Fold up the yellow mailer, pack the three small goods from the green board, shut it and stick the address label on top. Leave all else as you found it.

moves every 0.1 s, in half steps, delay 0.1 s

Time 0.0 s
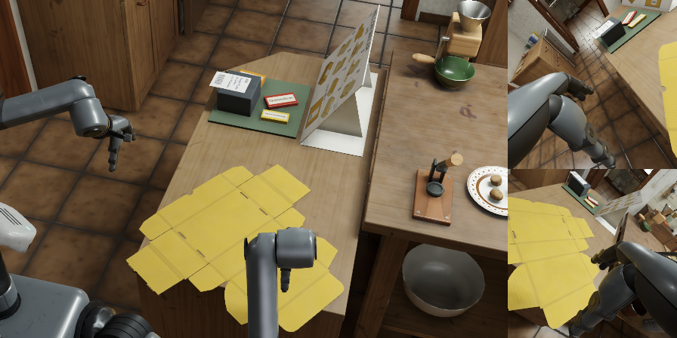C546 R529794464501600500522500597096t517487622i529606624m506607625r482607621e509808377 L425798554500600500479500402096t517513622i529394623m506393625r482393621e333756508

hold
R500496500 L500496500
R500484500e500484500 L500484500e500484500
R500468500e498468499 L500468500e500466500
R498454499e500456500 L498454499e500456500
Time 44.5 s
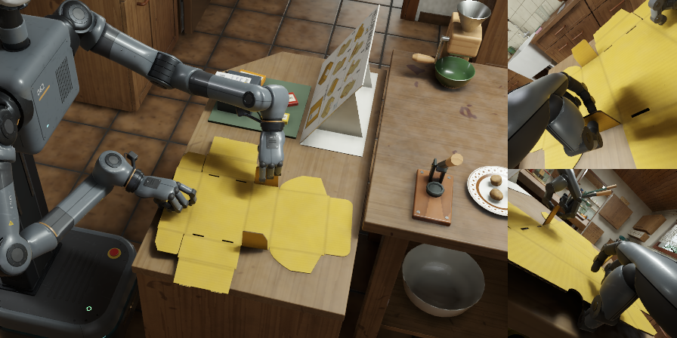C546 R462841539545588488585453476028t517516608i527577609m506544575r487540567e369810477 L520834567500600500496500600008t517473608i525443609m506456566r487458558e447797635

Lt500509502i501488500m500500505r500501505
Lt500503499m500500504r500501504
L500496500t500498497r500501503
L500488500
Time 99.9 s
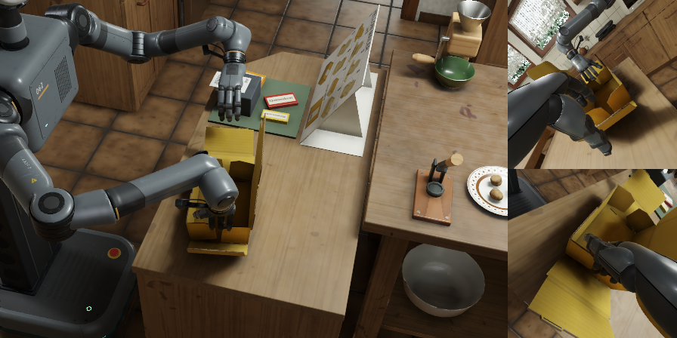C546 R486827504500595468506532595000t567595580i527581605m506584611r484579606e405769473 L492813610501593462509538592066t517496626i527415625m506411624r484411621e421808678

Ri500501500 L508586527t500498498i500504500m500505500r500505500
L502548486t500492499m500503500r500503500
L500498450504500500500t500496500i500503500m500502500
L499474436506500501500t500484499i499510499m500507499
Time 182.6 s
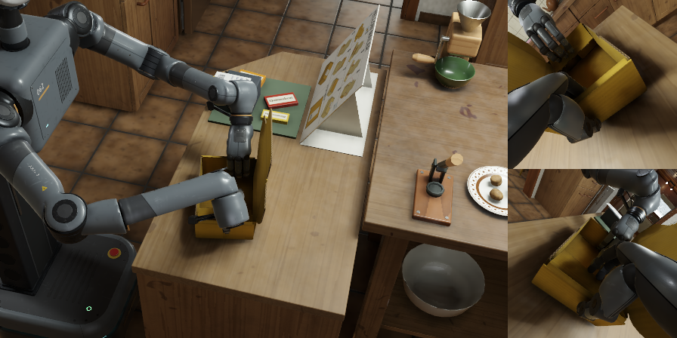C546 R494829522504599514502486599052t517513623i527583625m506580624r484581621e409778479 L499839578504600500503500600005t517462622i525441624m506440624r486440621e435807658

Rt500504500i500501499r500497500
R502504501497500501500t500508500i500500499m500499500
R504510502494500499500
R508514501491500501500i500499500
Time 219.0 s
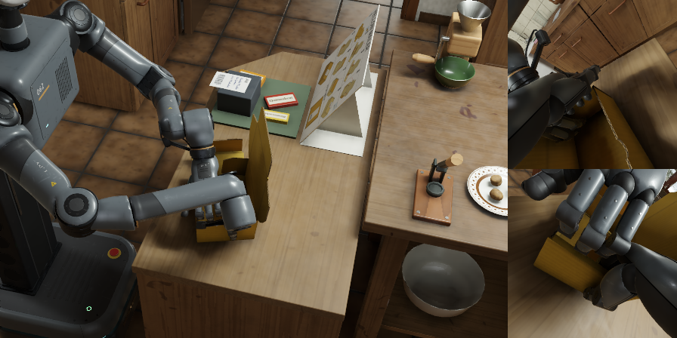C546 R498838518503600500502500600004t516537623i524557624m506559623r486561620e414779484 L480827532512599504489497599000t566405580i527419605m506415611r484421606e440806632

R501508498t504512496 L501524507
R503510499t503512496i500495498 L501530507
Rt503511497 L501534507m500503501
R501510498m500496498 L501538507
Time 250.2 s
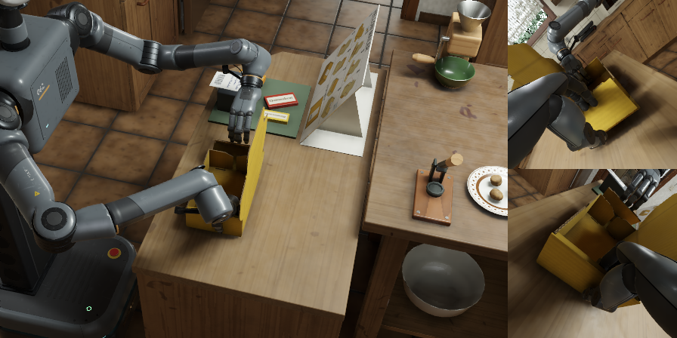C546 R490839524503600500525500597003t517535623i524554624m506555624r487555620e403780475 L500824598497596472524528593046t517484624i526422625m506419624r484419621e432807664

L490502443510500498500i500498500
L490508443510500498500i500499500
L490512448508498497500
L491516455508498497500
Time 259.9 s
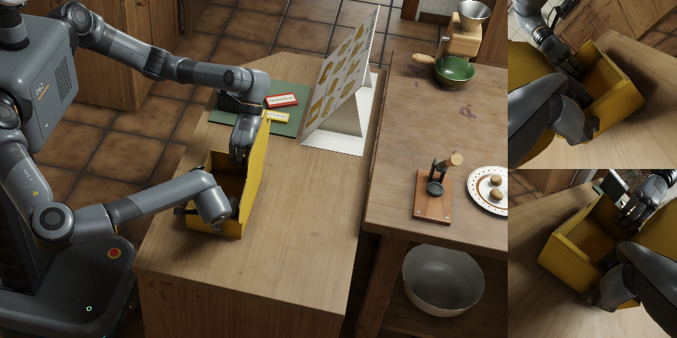C546 R490839523504600499525500597003t517534623i524553624m506554624r487554620e403780474 L502831580503600493525506597003t518460619i525440622m506440622r486435621e439804653

L514528502504500500500i499513496
Rt507538481m500496498 L512528503506500501500r501507498
L510530502506500501500
L510532502506498501500
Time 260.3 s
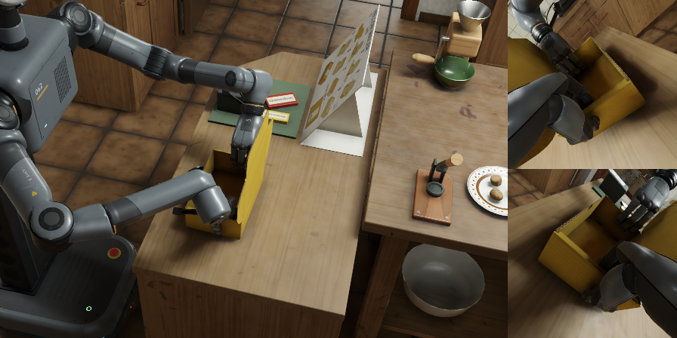C546 R489839523504600499526500597003t517534623i524553624m506554624r487553620e403780474 L503831580504600496526503597003t517459619i525440622m506439623r486438622e440803652

hold
L509532504504498502500
L509534504
L509538504
R506502507 L509542504
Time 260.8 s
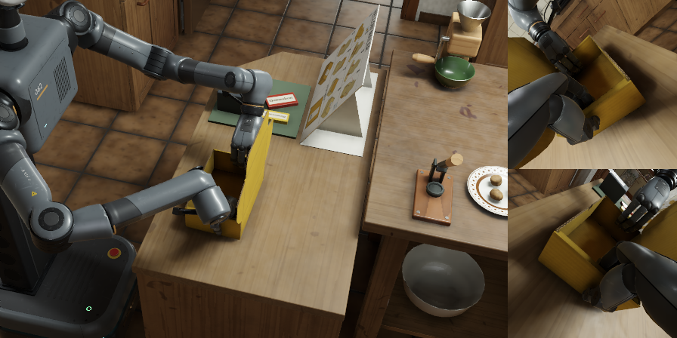C546 R489839523504600499525500597003t517534623i524553624m506554624r487553620e403780474 L503831580504600497526501596003t518459619i525440622m506439623r486438621e441803652

Rt506538481i498474485r500499500 L509548504
L509554504
L509556504
L509550504
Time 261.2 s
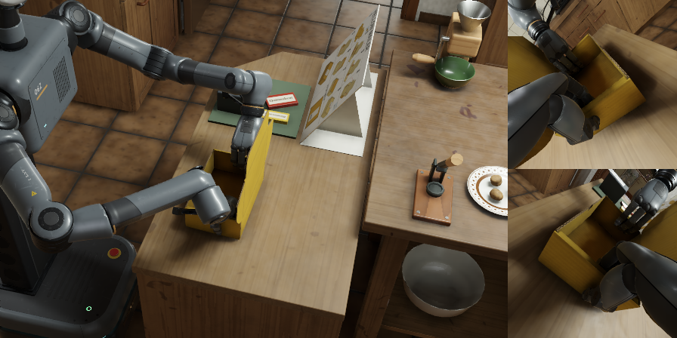C546 R489839523504600499525500597003t517534623i524553624m506554624r487553620e403780474 L504833580505600497526502596003t518458619i525440622m506439623r486438621e440803652

L507550505
hold
hold
L507548505
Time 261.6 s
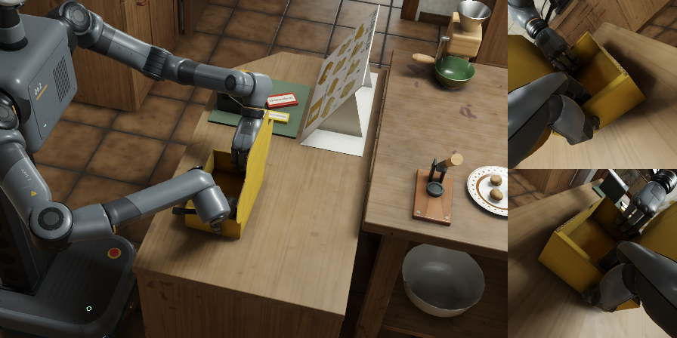C546 R489839523504600499525500597003t517534623i524553624m506554624r487553620e403780474 L504834580505600497526502596003t518458619i525440622m506439623r486438621e440804652

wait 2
Rt502521493i499486494m500498499 L507542505
Rt499500500i500499500m500499500r500499500 L507536505
Rt500499500i500501500m500501500r500501500 L507530505
Rt500499500i500502500m500502500r500502500 L507526505
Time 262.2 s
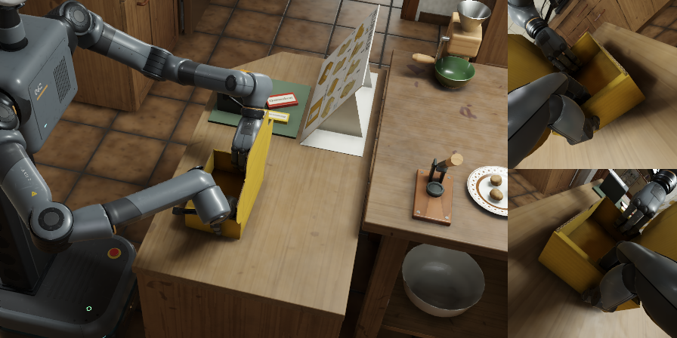C546 R489839523504600499525500597005t517532624i524554624m506554624r487553620e403780474 L504834580505600497526502596003t518459619i525440623m506439623r486438621e440804652

Rt501500499i500503500m500503500r500504500 L507526505
Rt500500499i500503500m500504500r500504500
Rt500495499i501509500m500510500r499510501
Rt500490499i501514500m500515500r499510500
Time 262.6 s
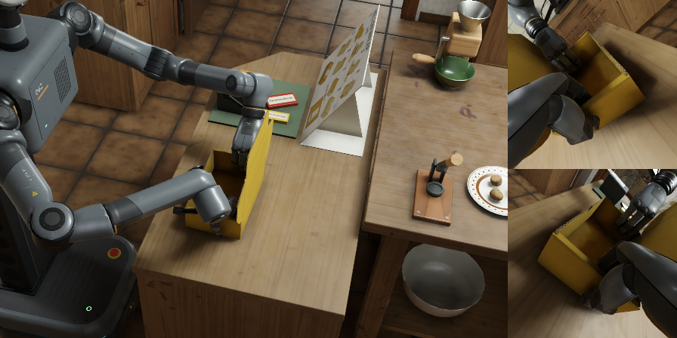C546 R489839524504600499525500597012t517528624i524556624m506557624r487556620e403780475 L504834580504600497526502596003t518459619i525439623m506439623r486438621e440803652

R504498500t500484499i502518500m500517500r499513501
R505488498t500490500i501514500m500513500r499515500
R505466498t500496500
R504446500
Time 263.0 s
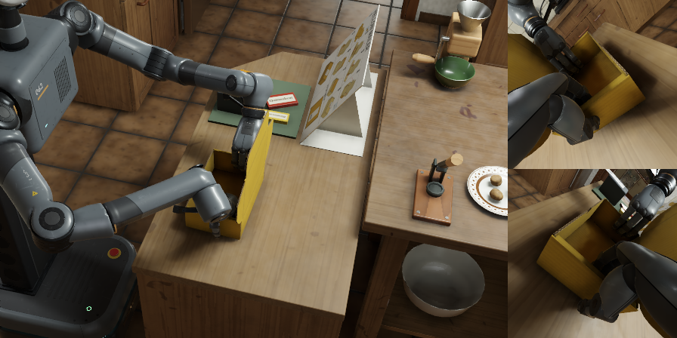C546 R489837524504600499525500597044t517515623i526575624m506575624r485572621e403780474 L504834580504600497526502596003t518459619i525439623m506439623r486438621e440803652

R504432500r500502500
R501424503499502502500
R484436526498508499500e488464482
R470454550495514496500e475470476
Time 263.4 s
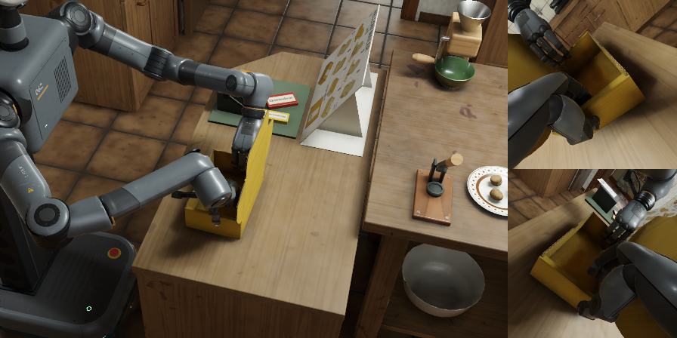C546 R489822524504600499525500597046t517515623i526578624m506578624r485578621e403774472 L504834580504600497526502596003t518459619i525439623m506439623r486438621e440803652

R465480576496512494500
R469500593496508494500
R474512602496504494500
R476514596496502494500
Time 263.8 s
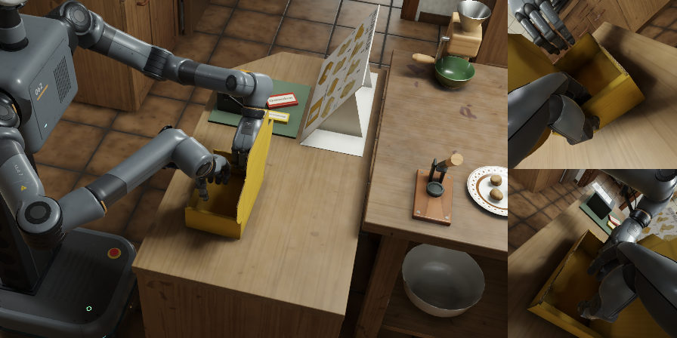C546 R481816540508600495533502594046t517515623i526578624m506578624r485578621e400771470 L504834580504600497526501596003t518459619i525439623m506439623r486438621e440803652

R485510561
hold
hold
hold
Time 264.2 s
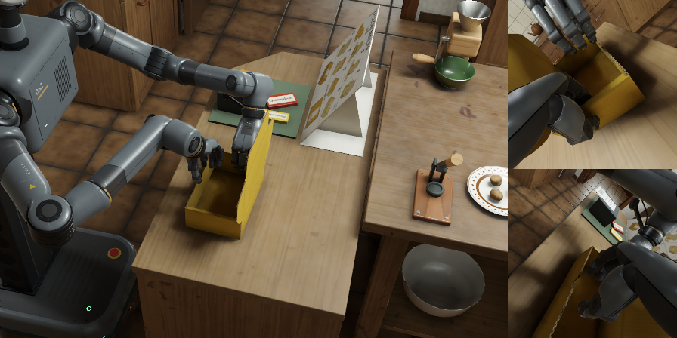C546 R477817553511599493534503594046t517515623i526578624m506578624r485578621e403773472 L504834580504600497526502596003t518459619i525439623m506439623r486438621e440803652

hold
R506504501
R509506499
R512508498
hold
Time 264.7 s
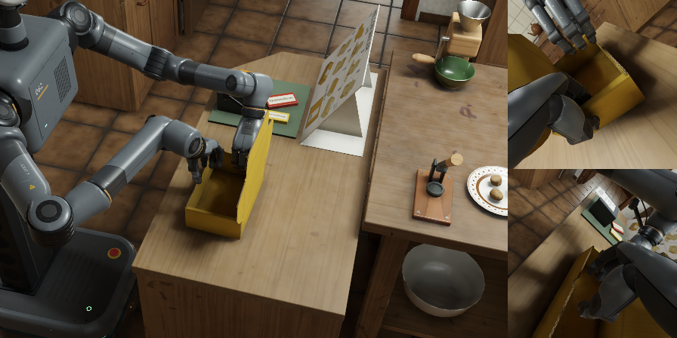C546 R477817553511599494534502594046t517515623i526578624m506578624r485578621e403773472 L504834580504600497526502596003t518459619i525439623m506439623r486438621e440803652

hold
hold
Rt508504501i501506500m500502501
Rt534522497i502519499m500516503r499507501
Rt551544483i505548487m500542499r498522501
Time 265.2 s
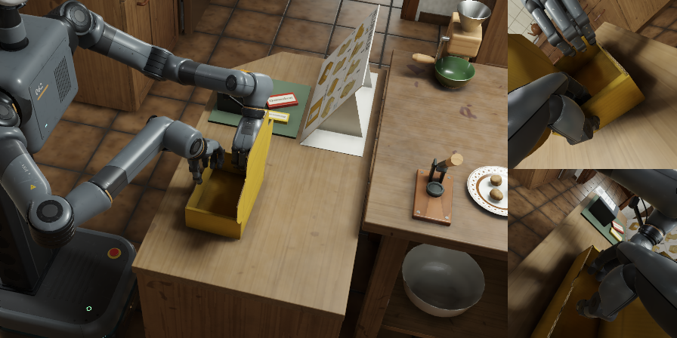C546 R478818553511599494534502594047t523517624i527581624m506580625r485578621e404773473 L504834580504600497526502596003t518459619i525439623m506439623r486438621e440803652

Rt543561466i506553476m500559486r495550489
Rt509566456m500554476r495553479
Rt486548467i502517485r496537478
Rt488522484i501508493m500512489
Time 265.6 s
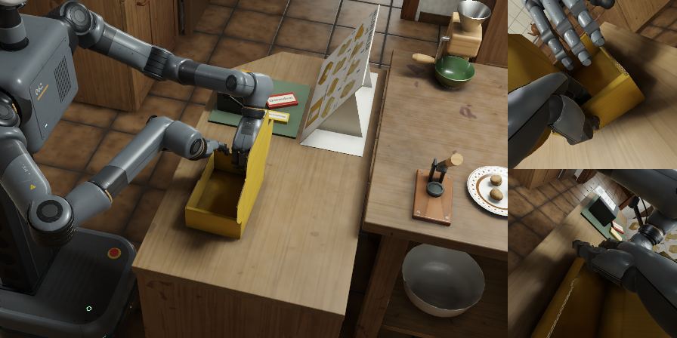C546 R478818553511599494534502594042t576578591i532634605m506640614r480626612e403773473 L504834580504600497526502596003t518459619i525439623m506439623r486438621e440803652

Rt493506496i500499500m500501498
Rt499500500i498479512m500487509r500496504
Rt502497502i495456513m500462515r503476514
Rt505495503i496454504m500445508r504454512
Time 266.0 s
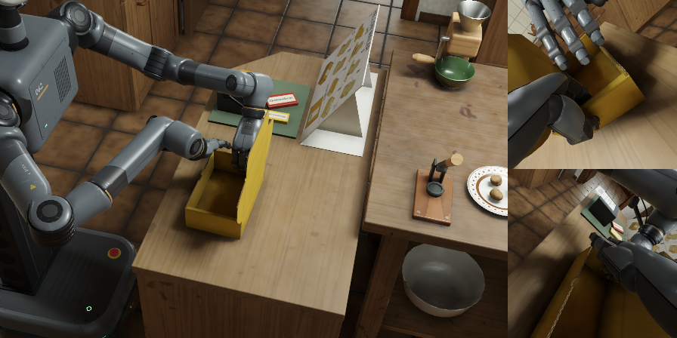C546 R478818553511599494534502594017t561601576i531626608m506642611r479638603e403773473 L504834580504600497526502596003t518459619i525439623m506439623r486438621e440803652

Rt505495503i497466495m500454498r505450501
Rr503464492
Ri499493496m500491496
Ri500497498m500495497
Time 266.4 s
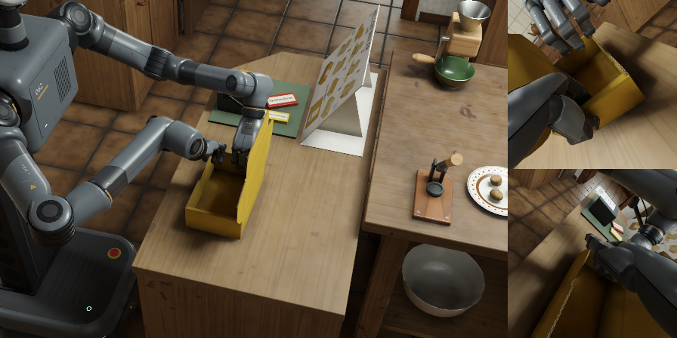C546 R478818553511599494534502594000t566596579i527584607m506589614r484585608e403773473 L504834580504600497526502596003t518459619i525439623m506439623r486438621e440803652

R506504501m500497498
R511506509 L505522504t503479490i499512495m500508497
R517508520 L503516503t503481492i499511496m500507498
R519510528 L503512503t503482493i499510497r500506498
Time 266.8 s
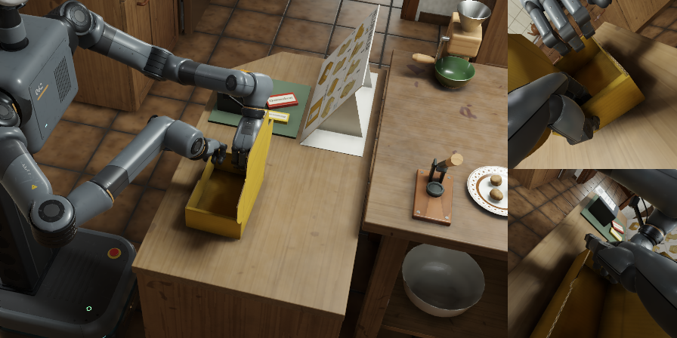C546 R479818554511599494534502594000t567595579i527581605m506585611r484579605e404774473 L504834580504600497526501597003t518459619i525439623m506439623r486438621e440803652

R517510531 L501508503t503482493i499509497r500505498
R517510531 L503512499502500501500t502484493m500506498
R515510530 L506520496502502501500t502486494i499508497
R515510530498498499500 L509526493502502501500t502488495i500506498m500505498r500504499
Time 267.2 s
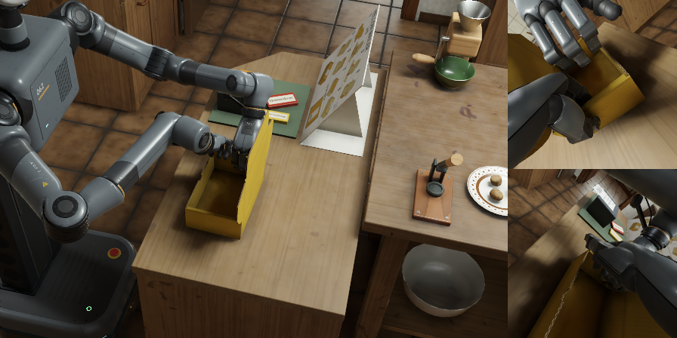C546 R482820561510599494534502594000t567595579i527581605m506585611r484579605e409775478 L504833580504600498527501596004t518459620i525439623m506439623r486438621e441803651

R518512529 L513534490502502501500
R519512526 L513538490502504501500t502486494i499507497
R517508520 L510534491t502484493i499508497m500505498r500504499
R509504515 Lt502481492i499511496m500508498
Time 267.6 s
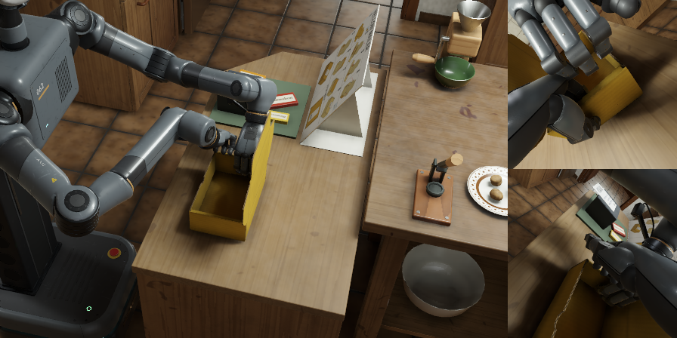C546 R486822567510599493533503594000t567595579i527581605m506585611r484579605e414777483 L506837578504600498530501596004t518459620i525439622m506439623r486440621e442802649

L501518498502500501500t502479491i499512496
L503518499r500504499
Lt502481492i499511497
R503504497 Lt502482493i499510497
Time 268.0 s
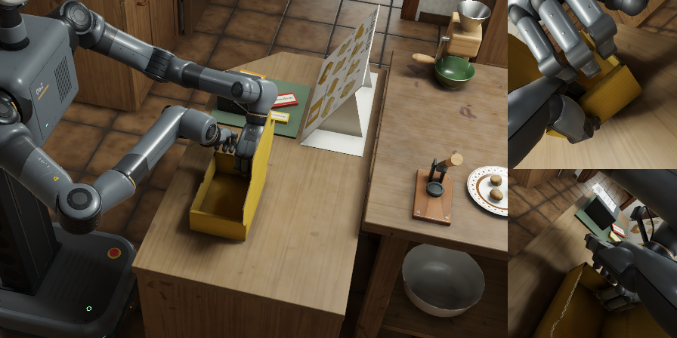C546 R486822568511599493533503594000t567595579i527581605m506585611r484579605e415777485 L506837578504600498530500595003t518459620i525439622m506440623r486440621e442802648

Lt501484494i499508498m500506498
Lt501486495i499507498m500505498r500503499
R502502496 Lt501488496i500506499m500504499
Lt501490497i500505499r500502499
R503502499 Lt501491497i500504499m500503499
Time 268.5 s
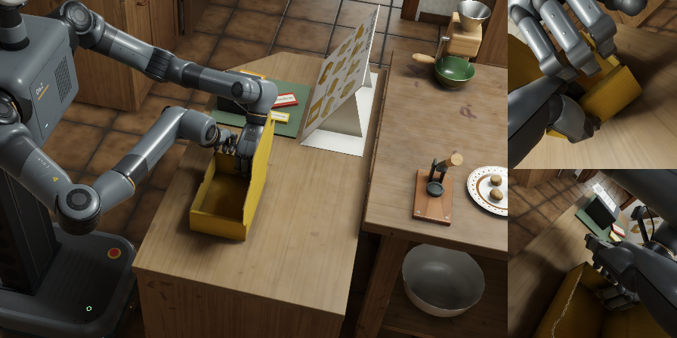C546 R486822568511599493533503594000t567595579i527581605m506585611r484579605e415777484 L506837578504600498530500595004t518460621i525439623m506440623r486441621e442802648

Lt500492497i500503499r500501500
Lt500493497m500502499
R505504498 Lt501486495i500506498m500504499
R509512493 Lt503475488i499513495m500508497r500504499
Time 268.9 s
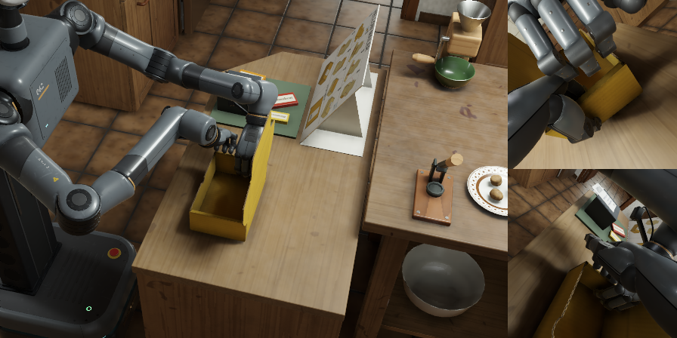C546 R486822568511599493533503594000t567595579i527581605m506585611r484579605e415777484 L506838578504600499530500595004t518461621i525439623m506440623r486440621e442802648

R511518490 Lt504471484i499516493m500509496r500505498
R508522492 Lt504470484i499517493m500511496
R504522495
R503524497e500502500
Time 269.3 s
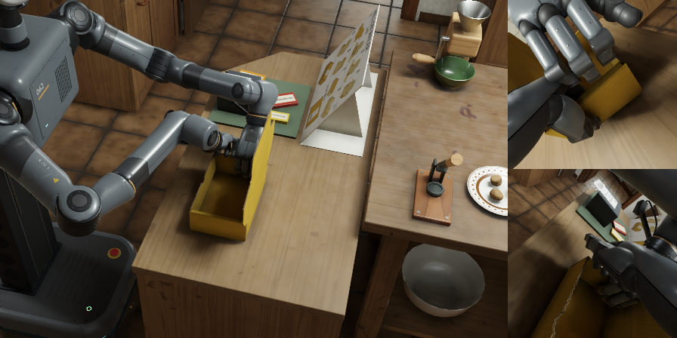C546 R487825567511599493533503594000t567595579i527581605m506585611r484579605e414778484 L506838578504600499530500595003t518459621i525440623m506440623r486441621e442802648

R503522497
R502524494
R502532494
R501536492
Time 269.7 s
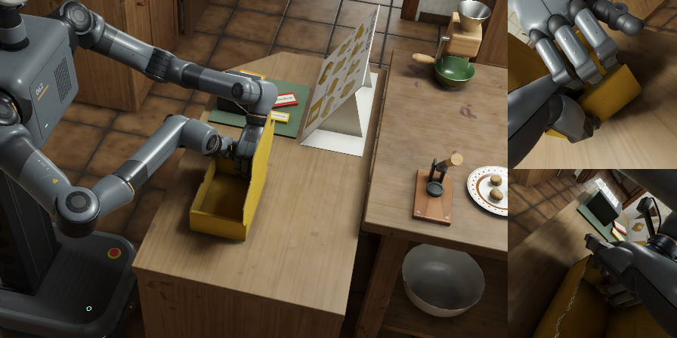C546 R487827567513599495533501594000t567595579i527581605m506584609r484579605e414779484 L506838578504600499530500595003t518460621i525440623m506440624r486441621e442802648

R501540492m500501503
R501544492 L503516499
R502548490m500500504
R500550489m500500505 L501518498
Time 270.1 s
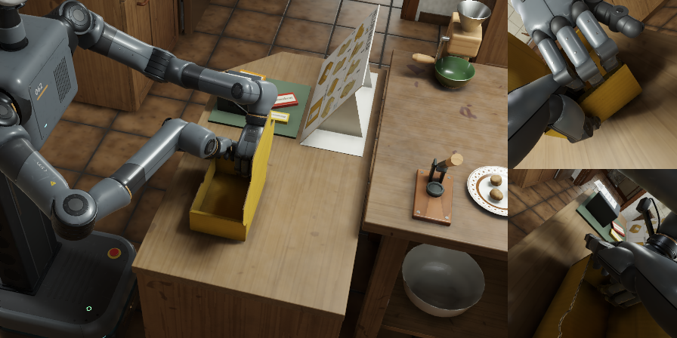C546 R487828567515599497533498594000t567595579i527581605m506585608r484579605e413780483 L506838578504600499530500595003t518459621i525440623m506440624r486441621e442802648

R500552489 L501520498
Ri500499500m500500506r500499501
hold
Rm500500507
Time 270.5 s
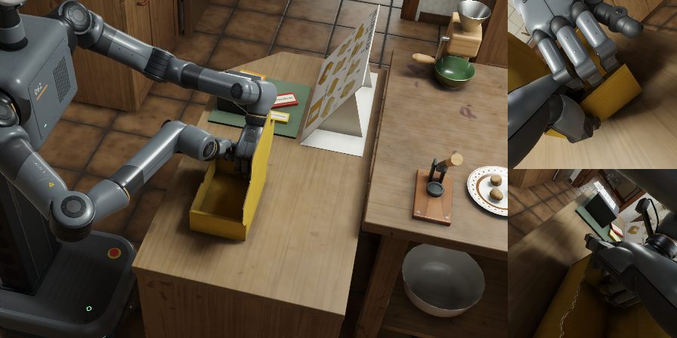C546 R487829566516599499532496594000t567595579i527581605m506585609r484579606e412781483 L506838578505600499529500596003t517459620i525439623m506440624r486440621e442802648

Rr500499500
hold
Lt506471484m500512494
Rr500499499
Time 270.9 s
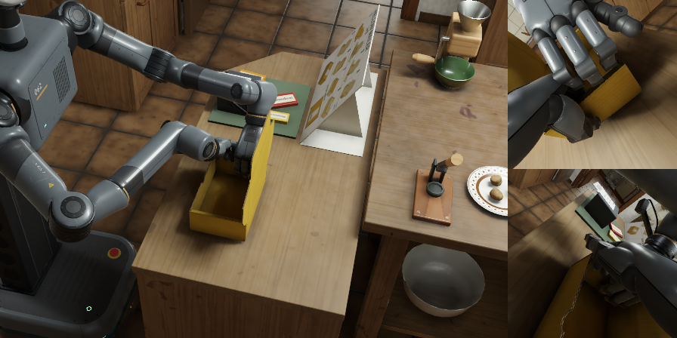C546 R487829566517599499532495594000t567595579i527581605m506585611r484579606e411781483 L506838578505600499529499596003t517459620i525439623m506440624r486440621e442802648

Rm500499506 Lt506474487i499515494m500511495r500504499
R501552492 Lt505479490i499513495m500509496r500503499
R501554492 Lt504482492i499511496
Rm500498504 Lt504484494i499509497m500508497r500503499
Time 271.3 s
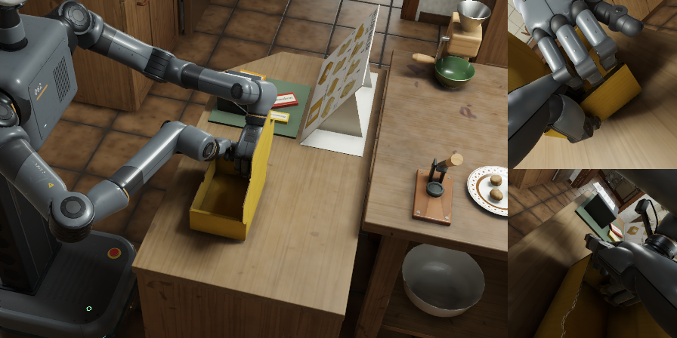C546 R487829567517599500532495594000t567595579i527581605m506586612r484578605e411781482 L506838578505600499529499596003t518460620i525439623m506440624r486440621e442802648

R500554489m500497504 L502518496t503486495i499508497m500507497
Lt503486495i499507498r500502500
Rm500496503 Lt503486495m500505497
Lt503487495i500505498m500505498
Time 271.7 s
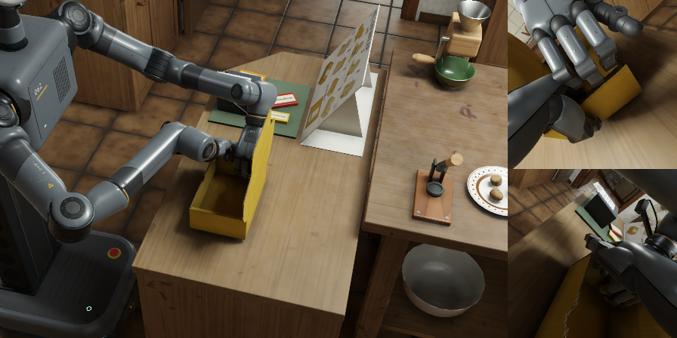C546 R487829566517599500532494594000t567595579i527581605m506586612r484578605e411781482 L506838578505600499529499596004t518461621i525440623m506441624r486441621e442802648

R501552492m500495503
hold
Rm500495502r500501500 Li500505499
Rm500494502 Lt502491497i500503499m500503499
L503516499t500498500i500501500m500501500r500501500
Lt500501500i500499500m500499500r500499500
Lt500501500i500498500m500498500r500498500
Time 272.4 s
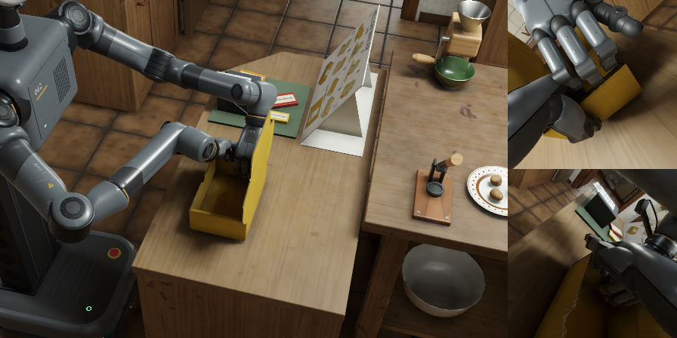C546 R487829566517599500532495594000t567595579i527581605m506585611r484579605e411781482 L506838578504600499530500596005t518462622i525440623m506440624r486441622e442802647

Rr500500501 Lt500501500i500498500m500498500r500497500
Lt500502500i500497500m500497500r500497500
Lt500509500i501491500m500492500r499491500
Rm500494503 Lt500515501i501486501m500490500r499488500
